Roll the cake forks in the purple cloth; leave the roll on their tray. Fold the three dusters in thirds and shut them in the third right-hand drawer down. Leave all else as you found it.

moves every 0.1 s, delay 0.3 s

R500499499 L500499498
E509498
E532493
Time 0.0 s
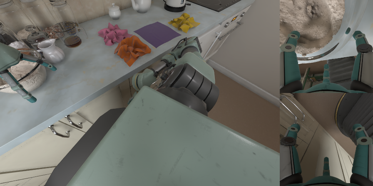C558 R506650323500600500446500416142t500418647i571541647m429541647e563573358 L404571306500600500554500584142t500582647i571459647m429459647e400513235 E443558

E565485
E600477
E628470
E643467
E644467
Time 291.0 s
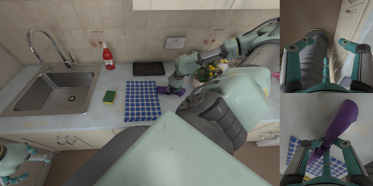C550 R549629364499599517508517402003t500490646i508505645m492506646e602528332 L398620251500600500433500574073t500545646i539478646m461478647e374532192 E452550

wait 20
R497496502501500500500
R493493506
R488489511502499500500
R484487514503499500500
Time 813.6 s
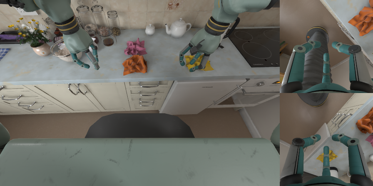C560 R558579333491600500474497597036t500474647i523513646m478513646e622511292 L451579333508600500526498596036t500526646i523487647m478487646e390506293 E500560

B497481500
B498485500
B498488500
B499492500
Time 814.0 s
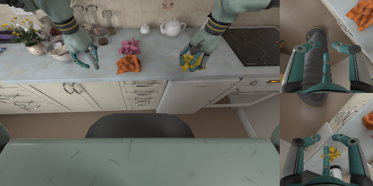C560 R558579333491600500474497597036t500474647i523513646m478513646e621511292 L451579333508600500526498596036t500526646i523487647m478487646e390506293 E500560

hold
hold
hold
hold
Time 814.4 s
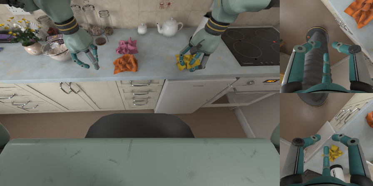C560 R558579333491600500474497597036t500474647i523513646m478513646e620511293 L451579333508600500526498596036t500526646i523487647m478487646e389506293 E500560

hold
hold
hold
hold
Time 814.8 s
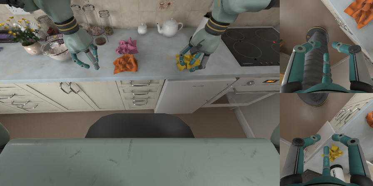C560 R558579333491600500474498597036t500474647i523513646m478513646e621511292 L451579333509600500526498596036t500526646i523487647m478487646e390506293 E500560

R500503499e498505502 L500503499e502505502
R499509499e498512502 L499510499e502512502
R499518499e498520502 L499518499e501520502
R500525499e499526503 L500525499e501526502
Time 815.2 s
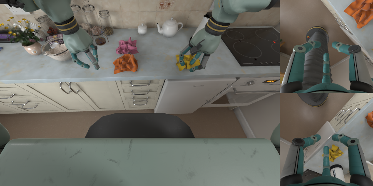C560 R558579333491600500474497597036t500474647i523513646m478513646e621511292 L451579333508600500526498596036t500526646i523487647m478487646e389506293 E500560

R500530499e499530503 L500530499e501530503
R500531498e499531503 L500531498e501531503
R500528498e499530502 L500528498e501530502
R500526498e499529502 L500526498e501529502
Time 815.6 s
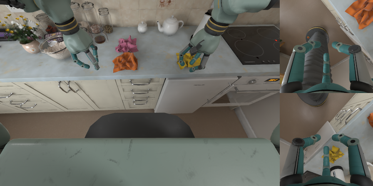C560 R558580333491600500474498597036t500474647i523513646m478513646e621512293 L451580333509600500526498596036t500526646i523487647m478487646e390508293 E500560

R500525499e499528502 L500525499e502527502
R500526499e499528502 L500526499e502527502
R500525499e498527502 L500525499e502527502
R500524499e498527502 L500524499e501527502
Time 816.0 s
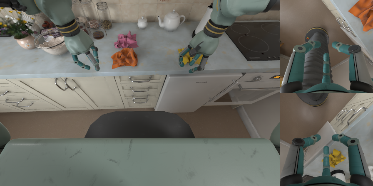C560 R558581333491600500474497597036t500474647i523513646m478513646e621513293 L451581333508600500526498596036t500526646i523487647m478487646e389508293 E500560

R500523499e499526502 L500523499e501526502
R500522499e499525502 L500522499e501525502
R500522498e499524502 L500522498e501524502
R500521498e498523502 L500521498e502523502
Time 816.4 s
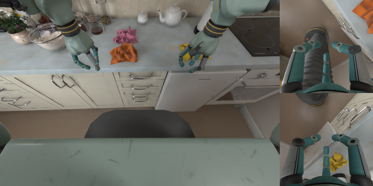C560 R558581333491600500474498597036t500474647i523513646m478513646e621513293 L451581333508600500526498596036t500526646i523487647m478487646e389508293 E500560

R500521499e498524502 L500522498e502524502
R500520499e498523501 L500520499e502523501
R500515499e498520501 L500515499e502521500
R500508499 L500507499
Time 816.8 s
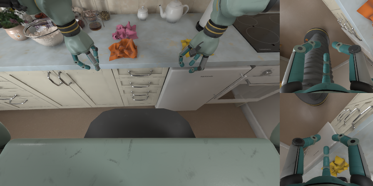C560 R558581333491600500474498597036t500474647i523513646m478513646e621512293 L451581333508600500526498596036t500526646i523487647m478487646e389507293 E500560

hold
L500499499
hold
hold
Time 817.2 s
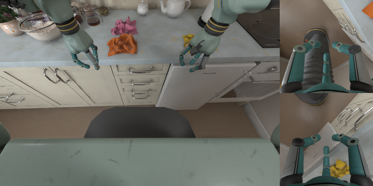C560 R558579333491600500474498597036t500474647i523513646m478513646e621511292 L451579333508600500526498596036t500526646i523487647m478487646e390506293 E500560

hold
R495508499502501500500t500497500i503502501m497502501
R490518499503501500500t500488500i510506501m489506501
R483533499506502500500t500488500i511506500m489506500
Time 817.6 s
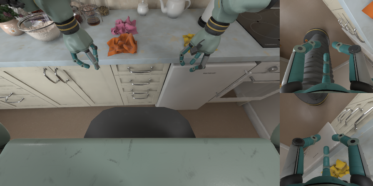C560 R558579333491600500474497597036t500474647i523513646m478513646e621511293 L451579333508600500526498596036t500526646i523487647m478487646e390506293 E500560

R478543500507503501500
R475550500509503501500
R474552500509503501500
R474552500509503501500
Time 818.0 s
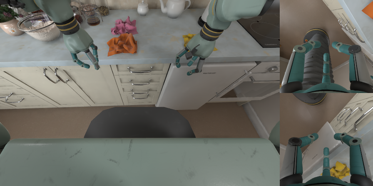C560 R555587333491599505476493597057t500463647i531518647m469518647e619515297 L451579333508600500526498596036t500526646i523487647m478487646e390506293 E500560

R474551500509504501500
R474551500509504501500
R474551500510503501500
R474552500510503501500
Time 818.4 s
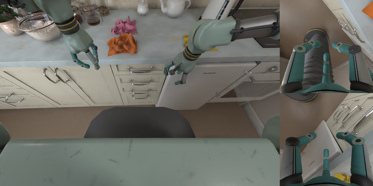C560 R546605334490598515480483597062t500461647i534519646m466519646e613525306 L451579333508600500526498596036t500526646i523487647m478487646e390506293 E500560

R474552501510503502500
R474552501509503502500
R475551502509503501500
R475550505509503501500
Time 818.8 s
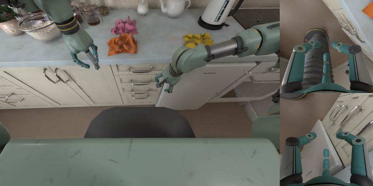C560 R536626335491596527485471595062t500461647i534519646m466519646e604539314 L451579333508600500526498596036t500526646i523487647m478487646e390506293 E500560

R476549510509504501500
R477549515509504502500
R478549518508503502500
R478548520508503502500
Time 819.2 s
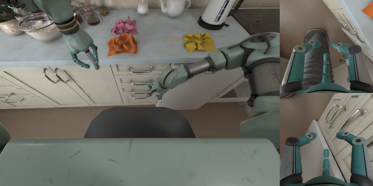C560 R527644337491592537489462592062t500461647i534519646m466519646e595557318 L451579333509600500526498596036t500526646i523487647m478487646e390506293 E500560

R479548521508503502500e472543496
R478548521508503502500e470542494
R479548522508503502500e468541492
R478548522508503502500e466541489
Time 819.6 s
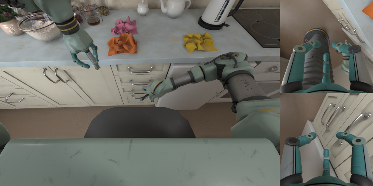C560 R520659343490589545493454589062t500461647i534519646m466519646e585574317 L451579333509600500526498596036t500526646i523487647m478487646e390506293 E500560

R479546521508503503500e465538488
R482539517507502502500
R487529513505502502500
R493516508503501501500
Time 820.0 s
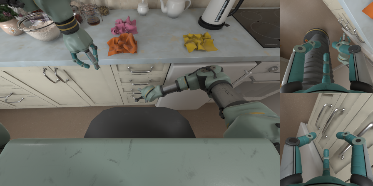C560 R511678352490583554498445584062t500461647i534519646m466519646e574588314 L451579333509600500526498596036t500526646i523487647m478487646e390506293 E500560

hold
hold
hold
R501499499
